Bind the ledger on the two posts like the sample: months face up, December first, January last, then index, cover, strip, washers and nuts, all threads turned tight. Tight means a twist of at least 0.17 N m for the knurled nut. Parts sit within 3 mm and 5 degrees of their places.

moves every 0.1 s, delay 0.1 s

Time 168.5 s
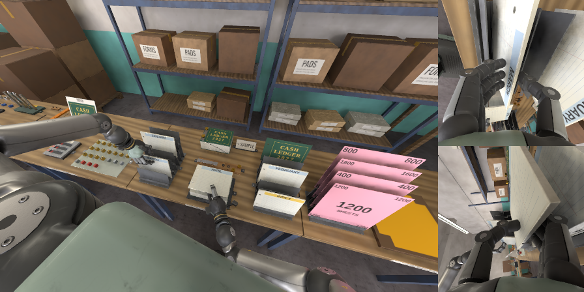C548 R491675337473511596505599490000t500507634i523525647m500525647r477525647e570632241 L404663372521596520517476596020t500520645i523483646m500482647r477482647e369556295

hold
R500499499 L501499498
hold
hold
R501502499 Lt500499500i500501500m500502500r500502500
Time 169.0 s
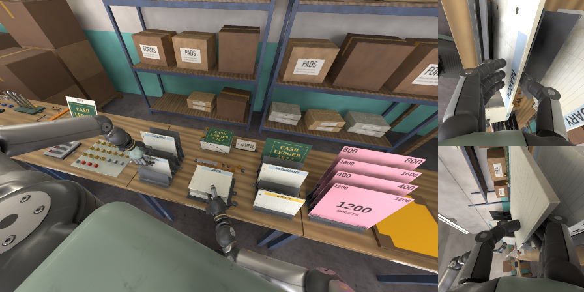C548 R491676337473511596505599490000t500508634i523525647m500525647r477525647e569632241 L404664372521596520517476596020t500520645i523483646m500482647r477482647e369556296

R501506499 Lt500495500i500504500m500505500r500506500
R500506499
R500504499 Li500504500m500505500r500506500
Rt500506494i500499499m500498499r500499498 Lt500495500i500504500m500505500r500506500
Rt500507493r500498497 Lt500495500i500504500m500505500r500506500
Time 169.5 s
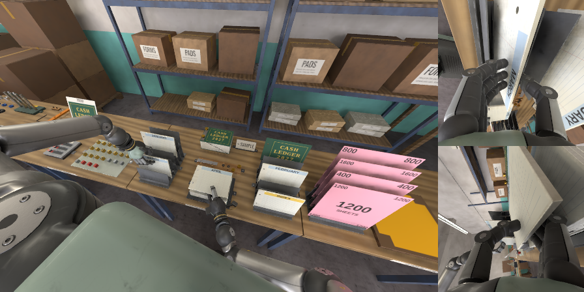C548 R491678338473511596505599490000t500508633i523525647m500525647r477525648e568633242 L403664372521596520517476596010t500515645i523486646m500487647r477488647e369556296

Rt500508493m500497500r500498498 Li500504500m500505500r500506500
Rt500509492i500498498m500495499r500495497 Lt500501500i500504500m500501500r500501499
Rm500493499r500493498 Li500504500
Rt500509492i500496497m500491498r500490498 Li500505500
Lt500489496i500503499m500506498r500507498
R501503498501500501500 Lt500479491i500508496m500511496r500512496
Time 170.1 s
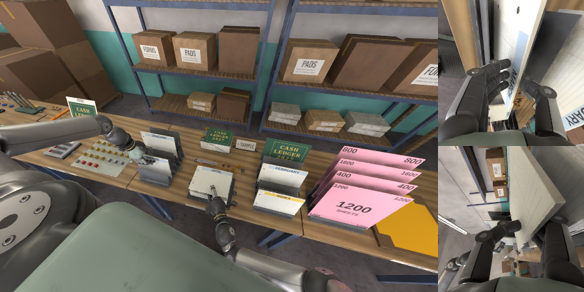C548 R491677338474512596506599490000t500508632i523526647m500527647r477527646e568633242 L403664372521596520517476596008t500515645i523491647m500490647r477490647e369556296

Rt500505495i500498500m500497500r500497501 Lt500472485i500512494m500515494r500516494
Rt500504495 L501498500t500474486i500512494
R502504497t500501499i500499500m500499500r500499500 L501494500500500500500i500512494m500514494r500515493
Rt500499500i500501500m500500499r500500499 L501489500499500500500
R501504498i500502499m500501500 L501480498498500500500
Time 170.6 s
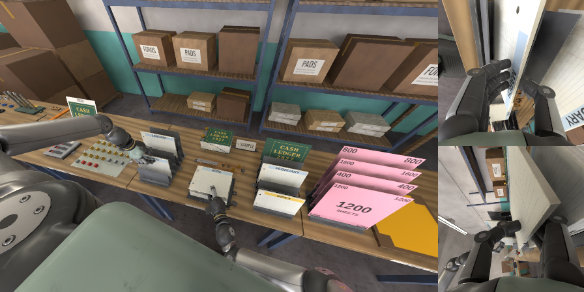C548 R491678338474512596506599489001t500508632i523525647m500527647r477527647e569633242 L404663372521596519517477596003t500512645i523492646m500492647r477492647e369556296

R501504498t500499500i500503499r500500499 L502471496
R501504495i500504499m500502500r500500499 L505464492499500498500
R501504490501500501500t500494505i500507500m500504500r500503500 L509460489499500497500
R500504480t500455516i500497499m500496499r500497500 L517460488499499497500
R499504470t500443513i500492497m500490497r500491498 L526463487499499496500e498503491
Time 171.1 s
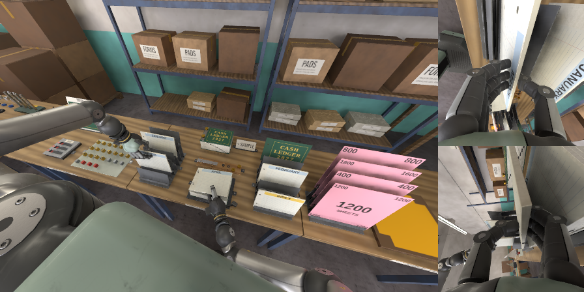C548 R491678337474512596506599490006t500505635i523524647m500528647r477529646e569633241 L406648369523596516517480596001t500511644i523492646m500492647r477492647e367554291

R498503464t500452507i500492499m500489499r500487500 L534469486499500496500t500478487m500515493r500516492
R498500465t500500497i500496500m500495500r500494500 L535475487499501496500t500480489i500514494r500517492
R498499471t500513496i500502501m500503501r500501501 L527483490498500497500
R499499479t500515497i500506501m500507501r500506501 L517490494499500498500
R499500489t500506498 L508495498
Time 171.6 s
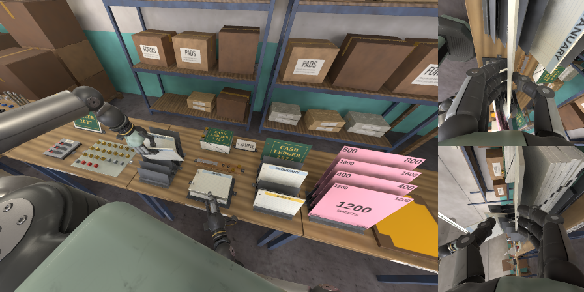C548 R490679321473511596505599490035t500467647i523520646m500520646r477520646e570635233 L421634364529595514515481597000t500509643i523490647m500491647r477492647e366555289

L502498499
Ri500502500 Lt500481491i500515493m500516492
hold
hold
hold
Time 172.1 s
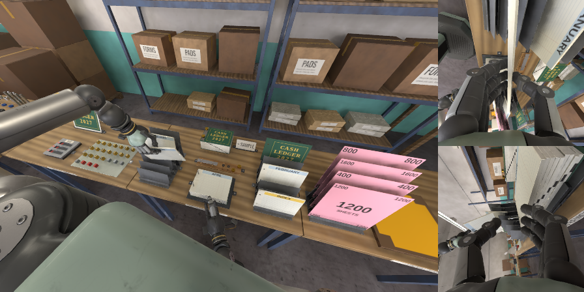C548 R489679318474511596505599490035t500473645i523525647m500525647r477525647e570636231 L423633363530594514516481597000t500509643i523491647m500491647r477492647e366555289

hold
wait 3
R502498497501499500500 L508496496499499498500
R505496496503497500500 L518494494497498496500
R508493494506494500500 L531491491494497494500
R511491493508492501500 L542488489492497491500t500482491i500516492m500517492r500517491
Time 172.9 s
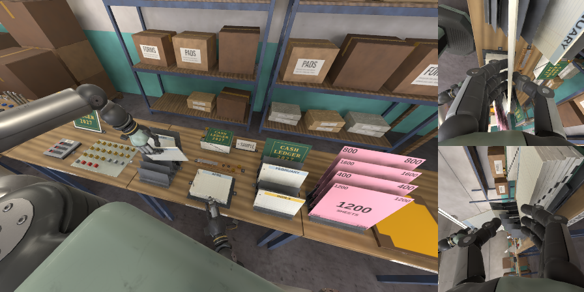C548 R491678317471508595505600493035t500473645i523526647m500525647r477525647e572635231 L428632362533594512513483598000t500509643i523491647m500491647r477492647e367555290

R512490492509491501500 L549486487491496489500
R512489492510491500500e518493508 L550486486490495489500
R512489491510491500500 L547487485490495490500
R512489492510491500500 L544489485489496492500
R512489492510491501500 L536493485487496495500
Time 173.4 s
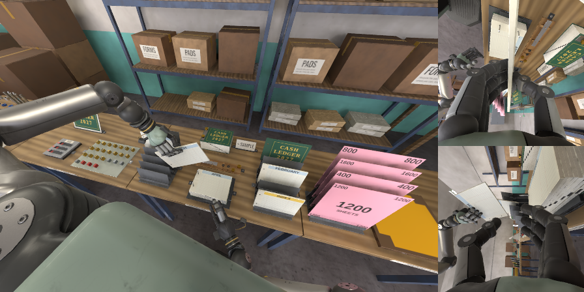C548 R496672313455492589505599511035t500473645i523526647m500525647r477525647e582632234 L454625355549587499503500600000t500509643i523491647m500492647r477492647e370553298

R512489492510491501500 L530496484484496498500
R512489492510491500500 L525498483483496501500
R512490492510490500500 L523499483483496502500
R512489492510490500500 L521500483482496503500e518493524
R511489492510491500500e511495498 L521500483482496503500e519494523
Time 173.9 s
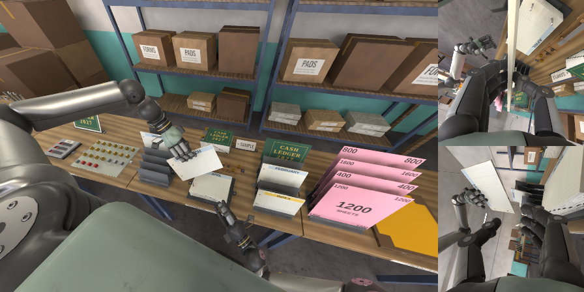C548 R502666309440477577500596529035t500473645i523526647m500525647r477525647e590628236 L469624346551583476495531595000t500509643i523491646m500492647r477492647e377552311

R512489492510491501500e510496496 L521499483482496503500
R512489491510491501500 L521500481482496503500t500483492m500517491r500518491
R512488492510491500500 L522500482482496502500
R511489493510491500500 L522501482482496502500
R510490494509491500500 L521501483482496503500
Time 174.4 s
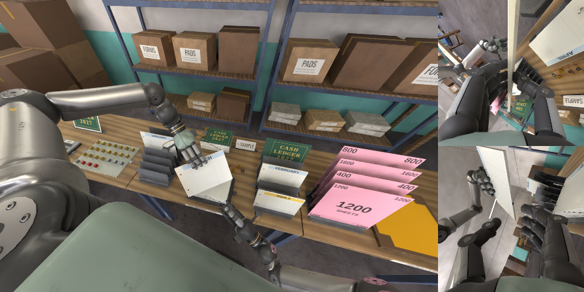C548 R508660305428464560494589545035t500473645i523526647m500525647r477525647e595625236 L480625337549573453485560578000t500509644i523491646m500492647r477492647e387551322

R508492494507493500500e504498497 L521501483482496503500
R506494495505496501500e503500494 L519500484484496502500
R503497496503498501500e500501498 L516500486487497502500
R501498498e499500501 L511500490491498501500
Re499499500 L505499494496499500500
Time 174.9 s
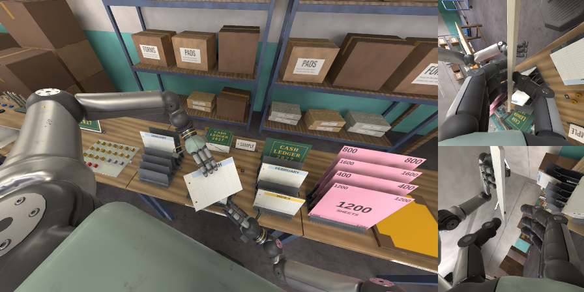C548 R511657303423459550489584553035t500473645i523526647m500525647r477525647e597624236 L490625328549559436477579556000t500509644i523491646m500492647r477493647e396554329

R500499499
hold
L500499498500500500500
hold
L501499499
hold
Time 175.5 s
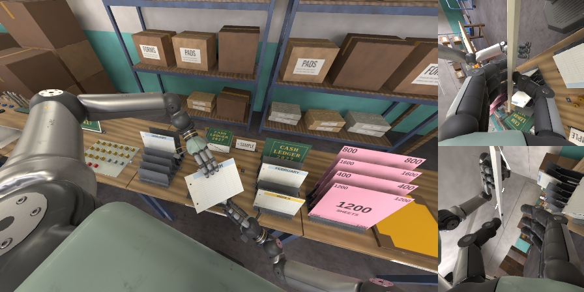C548 R511657303424459550489584553035t500473645i523526647m500525647r477525647e597624236 L491625328550558436477580555000t500509644i523491646m500492647r477493647e397555329

R499494500499499500500
R496486503498499500500 Lt500484493i500516492r500518490
R492477509498500500500
R489469515497499500500
R489467517
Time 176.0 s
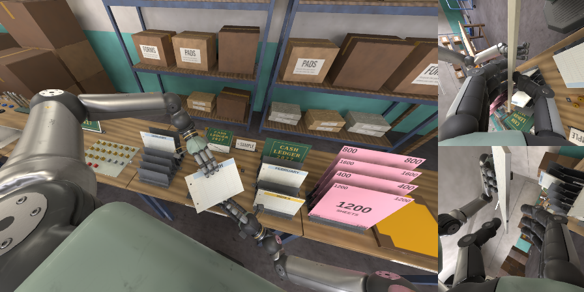C548 R508650306423460550488586550035t500473645i523526647m500525647r477525647e600620239 L491625328550558436477580555000t500510644i523492646m500492647r477493647e397555330

R492471514
R495477510
R498487504
R500495499
R501498498500500500500
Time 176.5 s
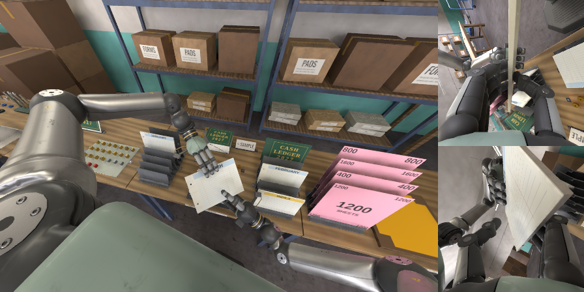C548 R504638312423461550488586549035t500473645i523526647m500525647r477526647e605613246 L491625328550558435477580555000t500510644i523492646m500493647r477493646e397555329

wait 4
R500499498
hold
hold
hold
Rt500515500i500499500m500499500r500499500
Rt500524492
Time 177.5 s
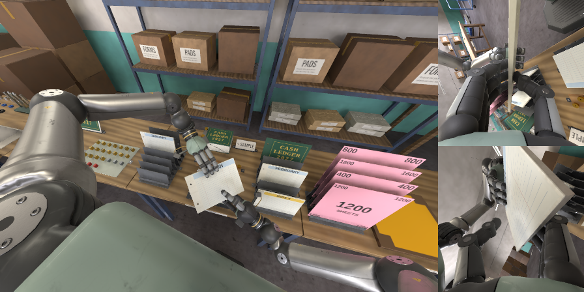C548 R504638312423461550488586549035t500473645i523526647m500526647r477526647e605613246 L491625328550558435477580555000t500510644i523492646m500493646r477493646e397555329

Rt500525490
Rt500524488
Rt500520489
Rt500517490
Rt500512493
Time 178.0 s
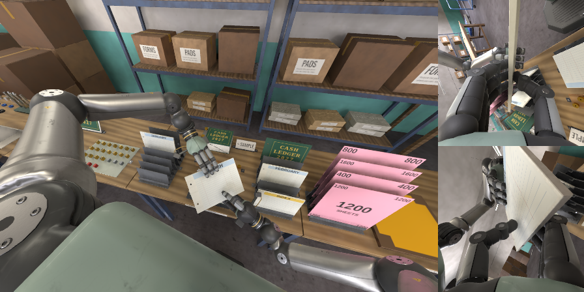C548 R504638312423461550488586549003t500505634i523525647m500525647r477525647e605613246 L491625328550558435477581555000t500510644i523492646m500493646r477493646e397555329

Rt500512493r500499499
Rt500513493i500498499m500497499r500497498
Ri500496499m500495499r500494498
Rt500510495i500492498m500491498r500490497
Ri500488497m500487497r500486496
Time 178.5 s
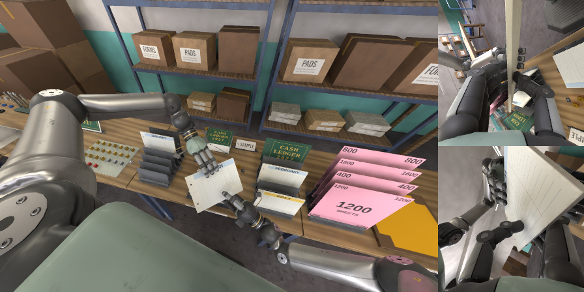C548 R504638312423461550488586549000t500512631i523529647m500529647r477529647e605613246 L491625328550558436477580555000t500510644i523492646m500493646r477494646e397555329

Ri500485496m500485496r500485496 L501499498t500487494i500512494m500512494r500513493
R500500498 L501500497t500495498i500504498m500504498r500504498
R501501497 L502501496t500501500i500499500m500499500r500499500
R501502495 L502502495
R502504494 L502503494i500499500m500499500r500499500
R503505493 L501500497t500501500i500499500m500499500r500499500
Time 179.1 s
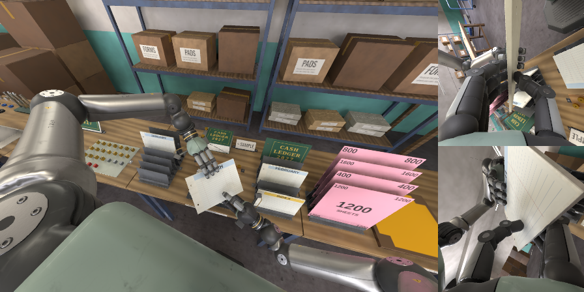C548 R505639311423461550488586549000t500512632i523529647m500529647r477529647e605613245 L491626327550558436477581555003t500513645i523490647m500491647r477493646e397555329

R503506493i500492499m500492499r500492499 L500496502t500502500i500497500m500497500r500497500
R502509495498502499500i500489497m500488497r500488498 L501490507502500500500t500507500i500494500m500492500r500492500
R500510499495505499500i500485496m500485496r500487497 L505486511504501501500t500509499i500493500m500491500r500491500
R496511506492508499500m500485496r500485496 L517486512508504502500t500508499m500493500r500492500
R492512512490511499500 L530490510512506502500
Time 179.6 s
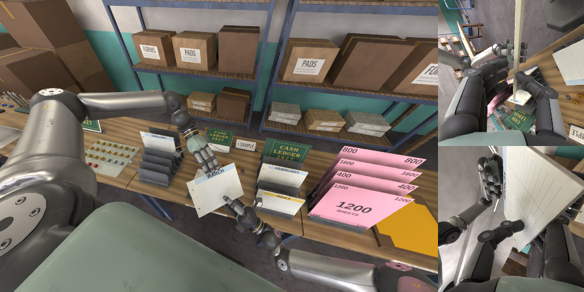C548 R505644309424463554490588547000t500513632i523529648m500529648r477530648e605615243 L492623330549560437477579557016t500519645i523485647m500485647r477487646e398554330

R490513516488512499500 L540493507515507502500t500500501i500498500e534487519
R489513517487513499500 L545495506517507502500t500498500e538485519
R488512518487514499500 L546495506517507502500
R488512517487514499500e481510502 L545495505517507503500t500498500
R487512518487514499500 L546495505518508503500
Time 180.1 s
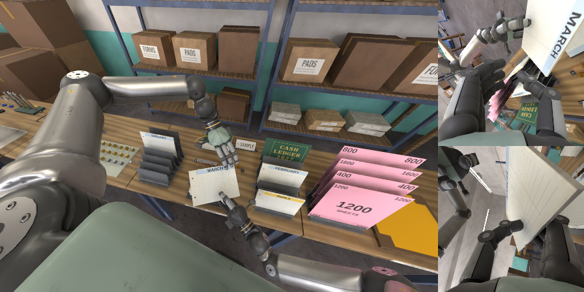C548 R500651319439479576501596527000t500512633i523529648m500529648r477529647e598621241 L512620335539577450483560578022t500521645i523482647m500482647r477482646e415547339

R488513518487514499500 L546496506518507502500
R489513518486513499500 L545497506518507502500
R488512518487513499500 L545498506518507502500
R488512518487513499500 L545503505517507502500
R488512517488513499500 L543509505516507502500
